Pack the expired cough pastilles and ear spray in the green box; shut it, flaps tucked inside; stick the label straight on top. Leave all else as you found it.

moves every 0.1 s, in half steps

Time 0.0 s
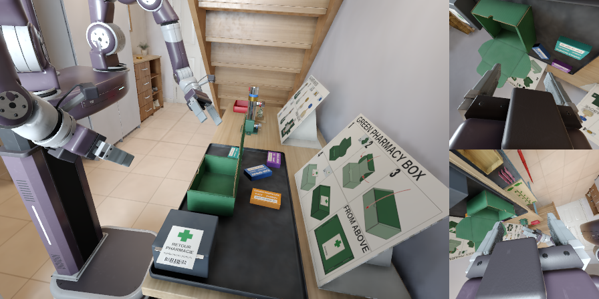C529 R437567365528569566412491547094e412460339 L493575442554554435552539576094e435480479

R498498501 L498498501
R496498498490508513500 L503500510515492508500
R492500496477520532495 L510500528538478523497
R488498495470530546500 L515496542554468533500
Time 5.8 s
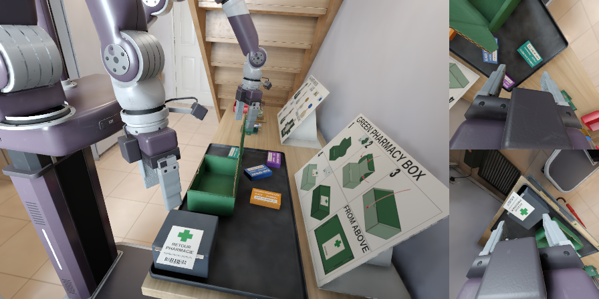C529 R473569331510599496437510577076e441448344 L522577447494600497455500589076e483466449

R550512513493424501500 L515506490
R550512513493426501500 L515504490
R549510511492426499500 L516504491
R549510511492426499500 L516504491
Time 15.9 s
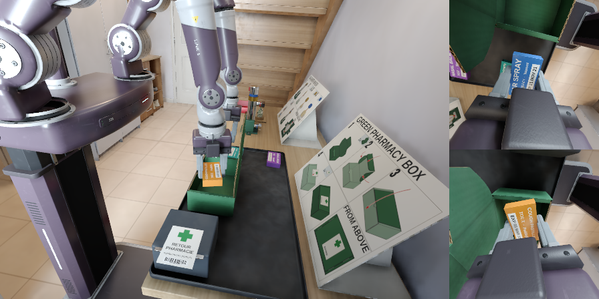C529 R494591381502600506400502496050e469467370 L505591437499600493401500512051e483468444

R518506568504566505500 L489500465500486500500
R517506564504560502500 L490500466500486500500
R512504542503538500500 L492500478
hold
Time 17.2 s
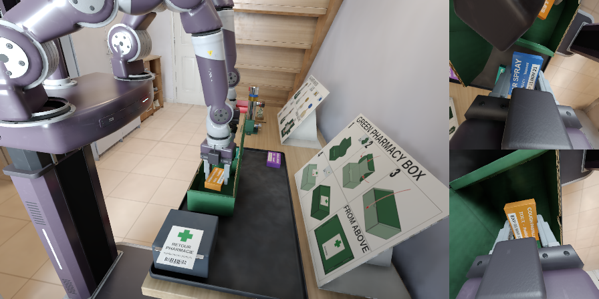C529 R499607394502600506405500530050e476484382 L504592432499600493400500504051e482468439

R502546509
R500532506
R500520503
R501510502
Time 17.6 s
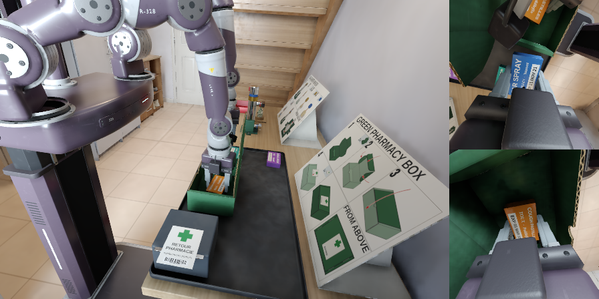C529 R499615396502600507404500530050e478491383 L504592432499600493400500504051e482468439

R500502500500500500513
hold
hold
hold
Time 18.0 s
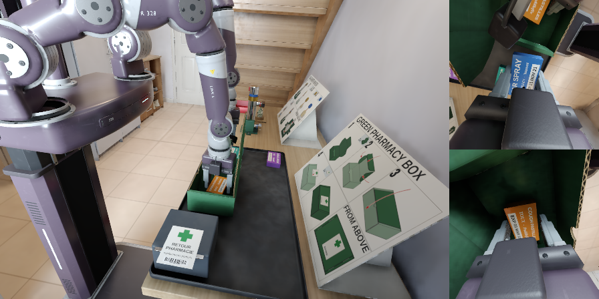C529 R499615396502600507404500530063e478491383 L504592432499600493400500504051e482468439

hold
hold
R496458485
R494418471500498497500
R493404461498492488500
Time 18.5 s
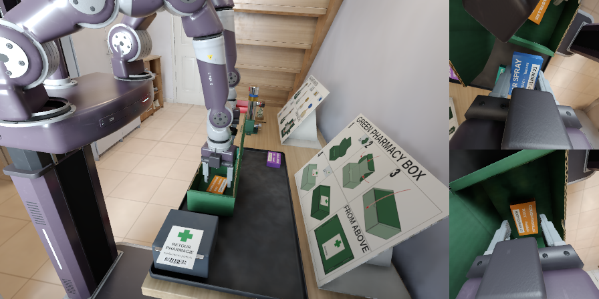C529 R499605392504600507404502529063e476484381 L504592432499600493400500504051e482468439

R494416455496484477497
R497440456494476465500
R498464457492470457500 L496498493
R498478460490464454500 L495498457500498500500
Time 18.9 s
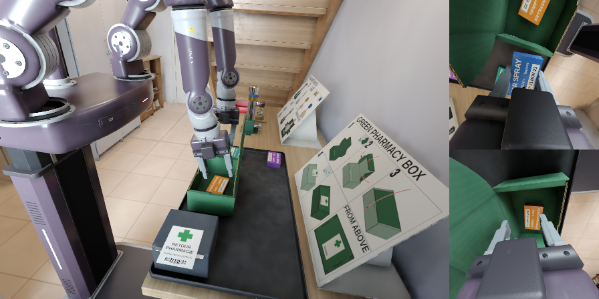C529 R499594384528596506404527510063e469471376 L503592430499600493400500504051e482468439

R501480460487462451500e502500490 L491500418e495502473
R499482459484462453500 L489500397502498499500
R498482457483460454495 L488502393
R497480456477460457500 L489508397
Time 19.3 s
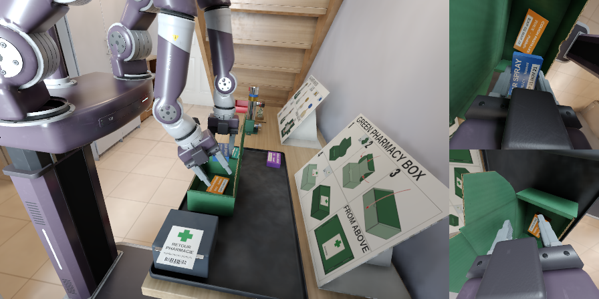C529 R499590376555583509420556479055e470472373 L502592409500600494400500502051e480469425

R494480455475458458500 L490518407
R494480455472458461500 L490536430
R494480455471458462496 L493554454
R495478454469458463500 L495558473
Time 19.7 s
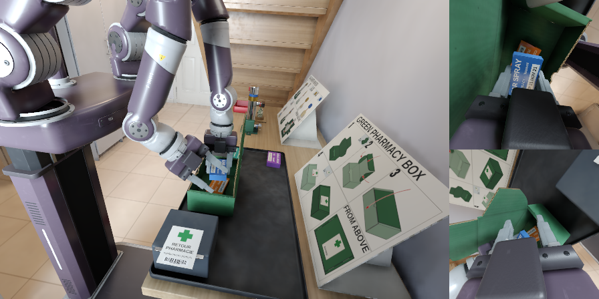C529 R498586367573567514448567447051e473479362 L500601396500600494400500502051e480477413

R495478454469458463500 L497554484
R495480454469458463500 L497542490
R498480454468458465495 L496530493
R501478455469456466500 L499514496
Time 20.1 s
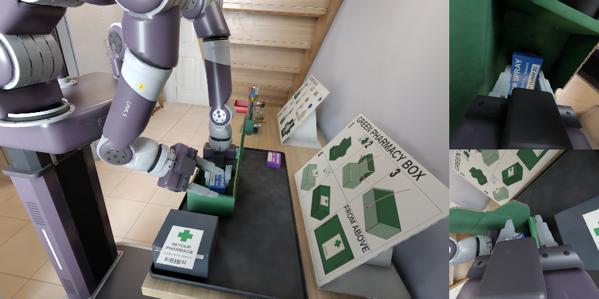C529 R498581358582552525485561422046e473486340 L500610394500600494400500503051e482486410

R504478455469454469497 L498504501500500500513
R508480457467454470500
R513482460468454472497 L500494503499500498500
R515486469474458478500 L502474512499498493500
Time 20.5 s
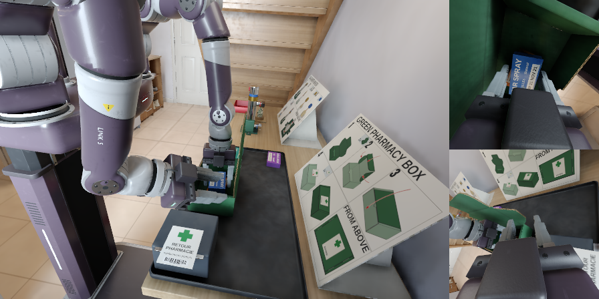C529 R501578349581541542524542412040e464486319 L500609394500600493400501502064e482486410

R513488476477464482500 L505452522501498486500
R515488480478468487497 L506442526503498485500
R517490483480470488500 L504446523499500483497
R521492485481470490500 L505454525496500480497
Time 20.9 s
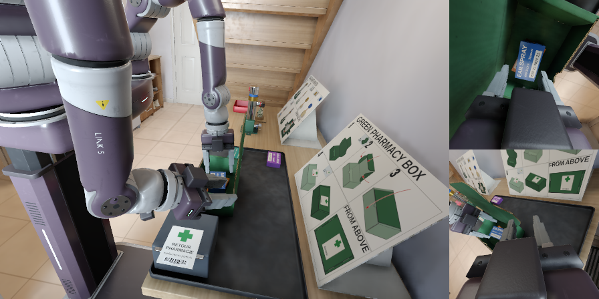C529 R504576345574541554548525416037e461483314 L501598398512599492401512501061e479475413

R522492486481470490500 L506458526495500478500
R525490487478464490500 L510460534492500475500
R532492486474456491500 L509458539484500469500
R538492486469450495495 L511460551473500465495
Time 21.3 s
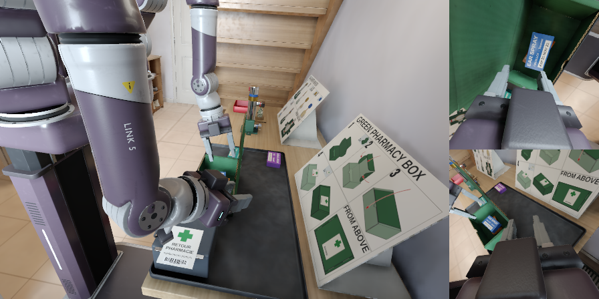C529 R511575341559546566571508430037e462481313 L504589405532593484405532499056e476467419

R541494487467448499500 L513468562462502464500
R542496485466448503500 L515472571453504466496
R542498485467448507500 L515472577447506468500
R540498485466448513495 L519468581445512475495
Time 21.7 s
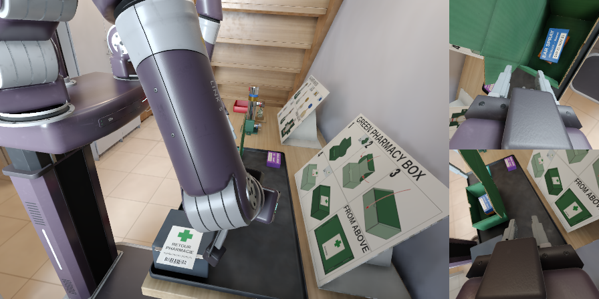C529 R520574338531563571592498462027e467480317 L507583420550573454415551488047e483471442

R537496482466450516500 L522466586445520481500
R528496484471462512500 L535466585450526490494
R512498493484482506500 L553468581457532502500
L568474566473538518494
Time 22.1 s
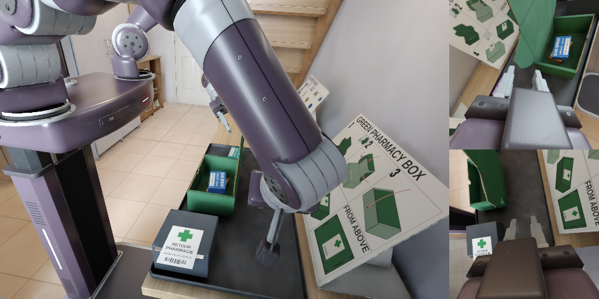C529 R525574335511576564599500483027e473483321 L516576437540552424414549488035e484478476

L583482545490540529500
L592488525508534538496
L590492513522526544500
L582494507531516547497
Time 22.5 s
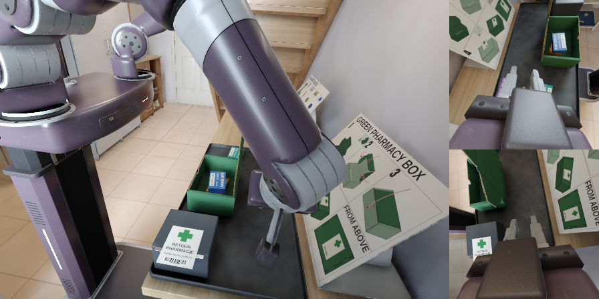C529 R525574335511576564599500483027e473483321 L532574442509561421404527510031e491481475

R497498500 L573496506537510544500
L554496505532504535500
L525498502
L504498499505498503500
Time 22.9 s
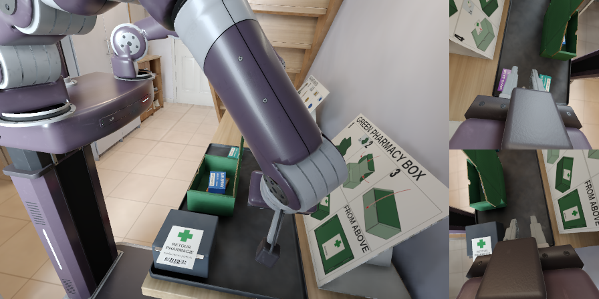C529 R525574335511576564599500483027e473483321 L544573443488575435401499517028e497488468

hold
hold
hold
B499500500
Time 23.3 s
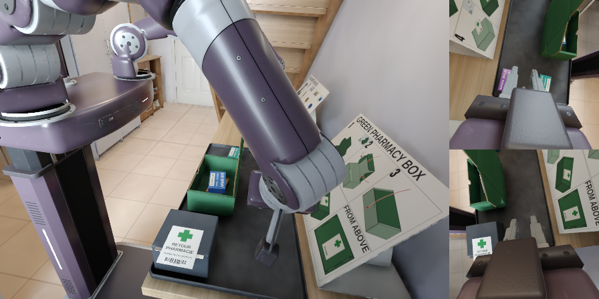C529 R525574335511576564599500483027e473483321 L543573443489576435401500516028e497487467

B491503500
L497498500 B477508501
B463513501
B457515502
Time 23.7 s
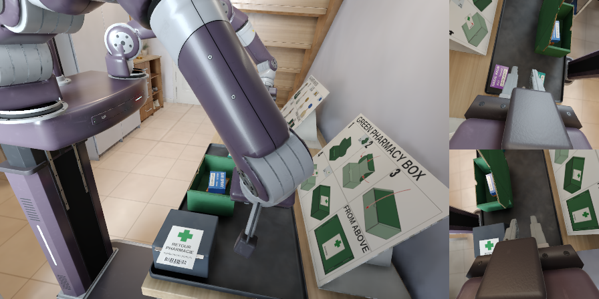C529 R518575339511575565599500483027e465482325 L537574446489576436401499516028e489486472

B461514501
B474510501
hold
hold
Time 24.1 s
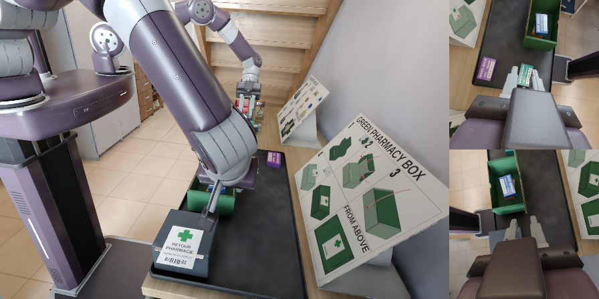C529 R506573347511576564599500483027e455484332 L524573454490575435401500516028e478488478

hold
hold
hold
hold
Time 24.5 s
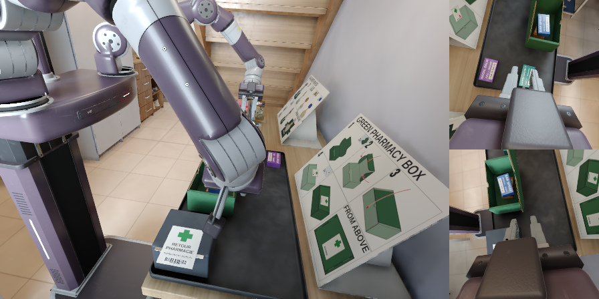C529 R507574346511576565599500484027e455483331 L525573454490576435401500516028e479487478

hold
hold
hold
hold
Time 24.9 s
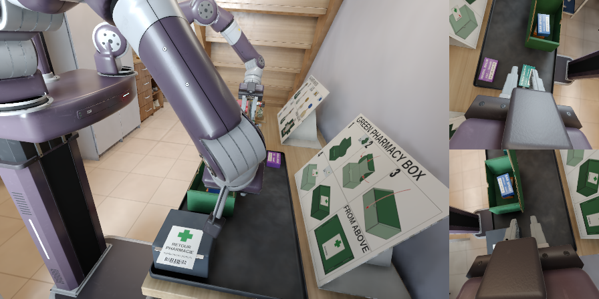C529 R507574346511576565599500484027e455483331 L526573453489576435401500516028e479487478

R501500520 L488498458
R505504537500498497500 L482498416
R504504530 L479500395500500497500
R503504513 L480502399
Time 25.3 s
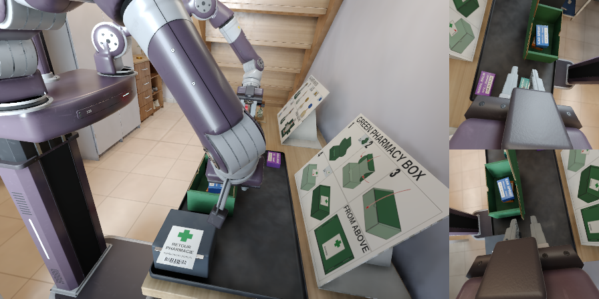C529 R508575351511576565599499484027e456483334 L523574437490576435401501516028e478483470

R502516514 L484516422
R502530527 L489530449
R503536534 L493536467
R503534534 L494534471
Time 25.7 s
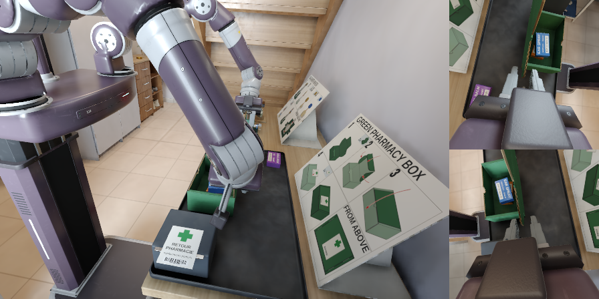C529 R509582356511575565599499485027e459486336 L521580426490575435401501516028e480485463

R502528527 L495530475
R501520520 L493520480
R499510511 L495510488
R498502504
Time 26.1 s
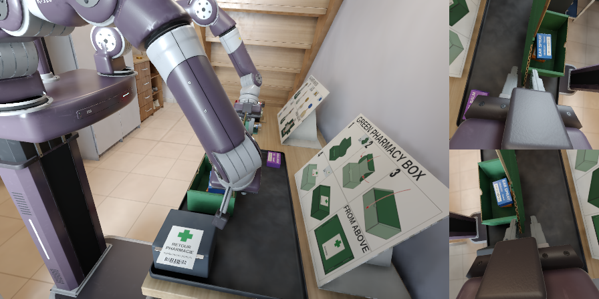C529 R510585360511575565599499485027e460489338 L520584422490575435401501516028e481488460

L498498501
R498498501500500500472 L498498501500500500472
hold
hold
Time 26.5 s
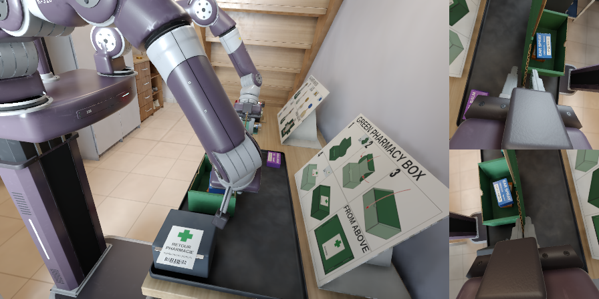C529 R510585360511575565599499485006e461490338 L520584423490575435401501516028e481488460

hold
hold
hold
hold
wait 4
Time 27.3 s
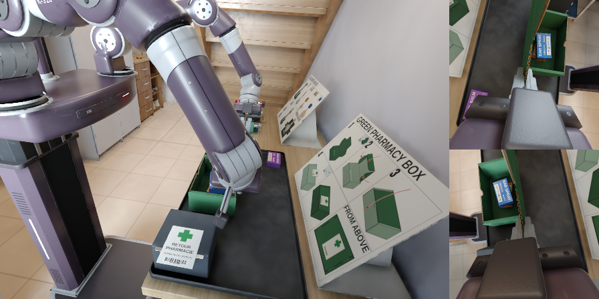C529 R510585360511575565599499485006e461490338 L520584423490575435401501516006e481488460

R493498504500522500500 L492498499500478500500
R487498506502544499500 L483498499500456500500
R479498510502556499500 L476498497500446500500
R479498510502556499500 L475498495500444500500
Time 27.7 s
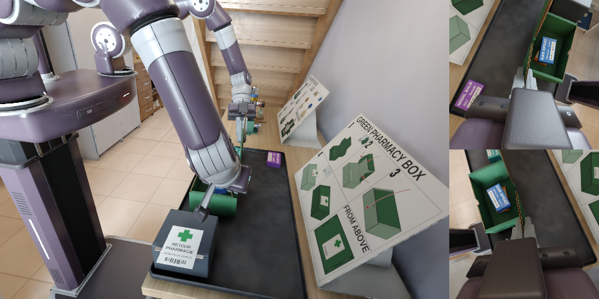C529 R508585361527575560592499460006e457483339 L518584423507575434400501491006e478482460

R480500514502554499500 L476500494500444500500
R482500515502554499500 L476502494500446500500
R481502518503554497500 L477502491499446498500
R481502518503552495500 L475502489498446494500
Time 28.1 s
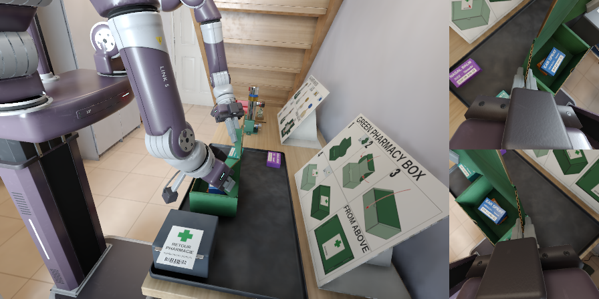C529 R505585363550574545568498427006e452477344 L515584422533574442412502452006e472476457

R481502521502552490500 L476504487495448491500
R481504521503552487500 L476506487494448490500
R482506523506550485500 L477508485493450488500
R485506523507548484500 L477508485491450486500
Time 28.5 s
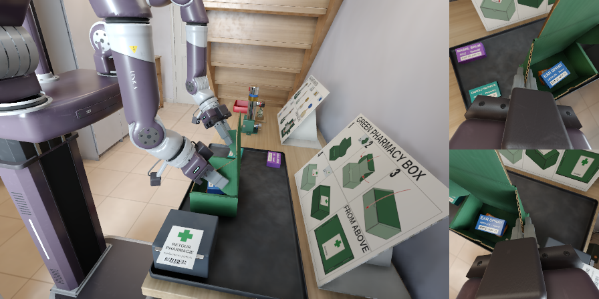C529 R501586366569569522535495406006e450478355 L511585420559569457438505422006e467477446

R487508524507548481500 L479508484489450483500
R487508524508548478500 L480510485487452482500
R485510523508546475500 L481512484485454479500
R488510523510544471500 L481512484482456476500
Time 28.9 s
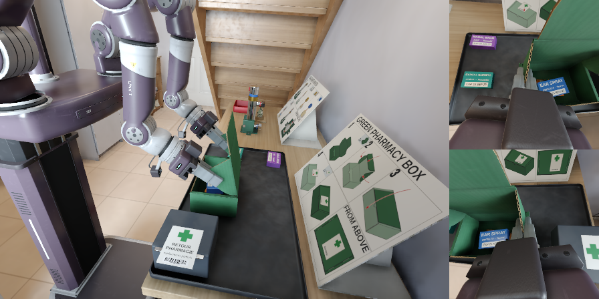C529 R499588369581559500503496400006e451486371 L508587417577559475466505406006e463485429

R487514522509538464500 L481516487483464470500
R486518517505526459500 L482520491485474463500
R485520507495502460500 L484522500492498460500
R486518499486482465500 L485520507503518463500
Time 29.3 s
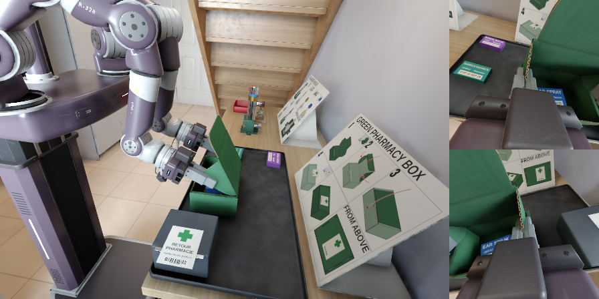C529 R497592372592534481480502402006e450504385 L505590415593534489489498401006e457503415

R489510499486482478500 L490512506506518476500
hold
R497498503e501502502 L494500500e471498524
R497498503500498500500
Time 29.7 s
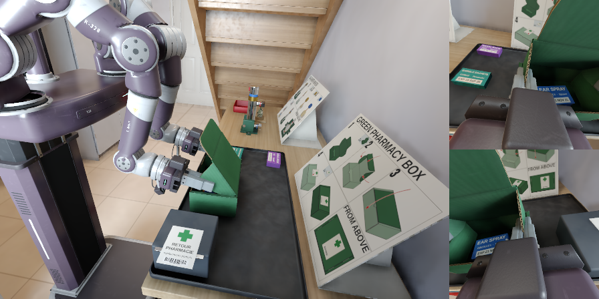C529 R496594371596524487487498401006e451512382 L504592416596524483482503402006e457511419

hold
hold
hold
R500498503500498500520
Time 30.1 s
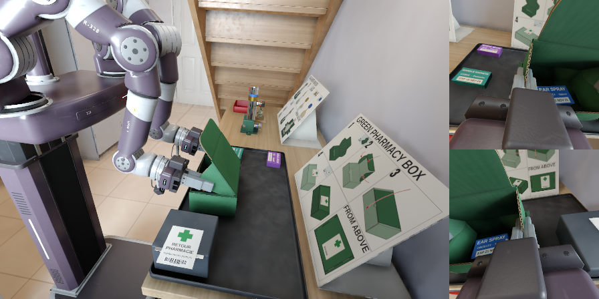C529 R496594371596524487487498401006e451512382 L503592416595524483482503402006e455510420

hold
hold
hold
R496498501500496500500
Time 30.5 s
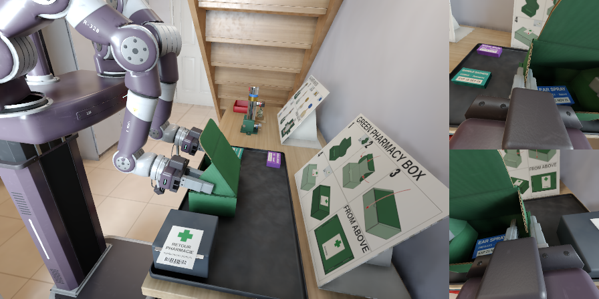C529 R496593371596524488488498401026e451512382 L503592416595524483481503402006e455510420

R479492502499478508500
R458488506500460516500 L497500500
R445484507501448520500
R444482502500446521500
